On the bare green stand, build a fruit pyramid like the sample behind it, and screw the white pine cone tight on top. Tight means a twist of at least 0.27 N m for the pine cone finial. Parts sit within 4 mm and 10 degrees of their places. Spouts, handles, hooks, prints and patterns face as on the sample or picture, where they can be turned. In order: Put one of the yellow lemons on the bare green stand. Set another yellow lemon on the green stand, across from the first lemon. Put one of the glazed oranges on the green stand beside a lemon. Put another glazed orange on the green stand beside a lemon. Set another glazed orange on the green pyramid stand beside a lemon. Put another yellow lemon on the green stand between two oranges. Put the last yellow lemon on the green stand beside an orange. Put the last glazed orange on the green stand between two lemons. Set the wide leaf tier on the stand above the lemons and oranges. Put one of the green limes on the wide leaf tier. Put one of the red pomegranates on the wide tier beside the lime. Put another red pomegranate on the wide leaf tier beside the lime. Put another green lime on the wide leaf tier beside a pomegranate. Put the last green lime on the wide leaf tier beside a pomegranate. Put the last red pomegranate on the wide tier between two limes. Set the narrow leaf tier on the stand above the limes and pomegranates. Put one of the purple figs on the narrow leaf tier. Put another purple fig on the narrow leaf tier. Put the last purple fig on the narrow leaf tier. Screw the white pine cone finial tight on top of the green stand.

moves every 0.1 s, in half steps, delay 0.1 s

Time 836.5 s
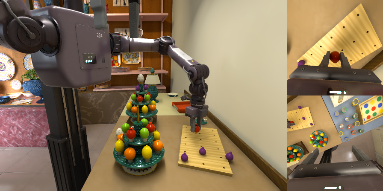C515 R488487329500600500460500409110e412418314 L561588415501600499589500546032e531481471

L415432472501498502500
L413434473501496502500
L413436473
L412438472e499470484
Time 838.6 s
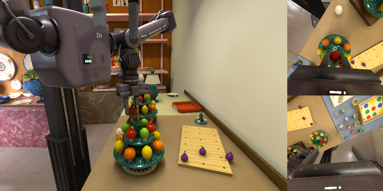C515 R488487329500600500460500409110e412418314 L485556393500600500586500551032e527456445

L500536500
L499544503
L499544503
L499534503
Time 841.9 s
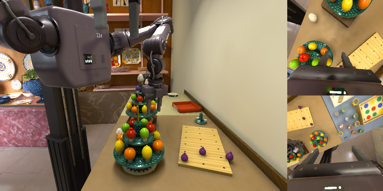C515 R488487329500600500460500409110e412418314 L512562412495599512593500537042e528457467

L579522567511516503500e497500518
L580524566513516502500
L580522566513516502500
L579522567513516502500
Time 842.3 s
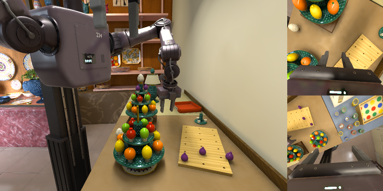C515 R488487329500600500460500409110e412418314 L530567427494598521596500526042e528458473

L579522567513516502500
L579520567513516502500
L580520568514518501500e508524490
L580520568514518501500e509528488
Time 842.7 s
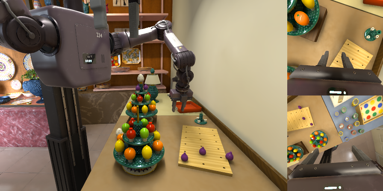C515 R488487329500600500460500409110e412418314 L548572442495595531599500515042e528460473

L580518568514518501500e508526483
L580518566513518499500e509534485
L580520566513518499500e510546489
L580520566515520498500e509550485
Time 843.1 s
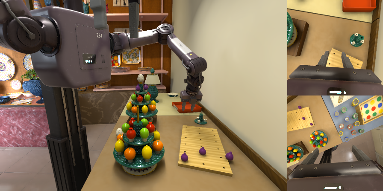C515 R488487329500600500460500409110e412418314 L564576455498591540600500503042e530466472

L580520566515520498500e509554480
L581524563515520498500e508560474
Re507500503 L578526558514518496500e505566474
L562522544511516495500e503562477
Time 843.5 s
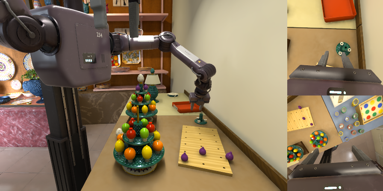C515 R488487329500600500460500409110e412418314 L585582472506586551599501487042e532478469

L542516530510512496500e497550480
L518510515e498530482
L502502503
L498496497
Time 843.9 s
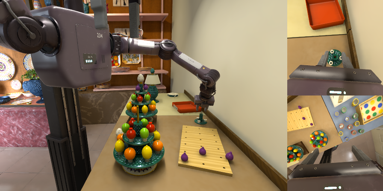C515 R488487329500600500460500409110e412418314 L596587479512582556598501478042e532487466

hold
L497500499
L497510499
L497522499
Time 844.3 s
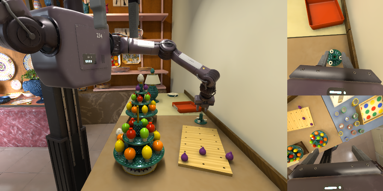C515 R488487329500600500460500409110e412418314 L596587479512582556598500478042e532487465

L497536499e491544482
L497544499
L496538500
L496524498
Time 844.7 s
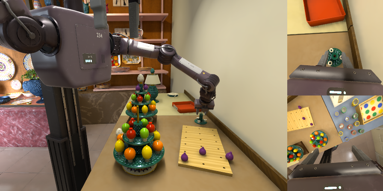C515 R488487329500600500460500409110e412418314 L596594479512582556598500479042e531495462

L496510500
hold
hold
L496496500499500498460
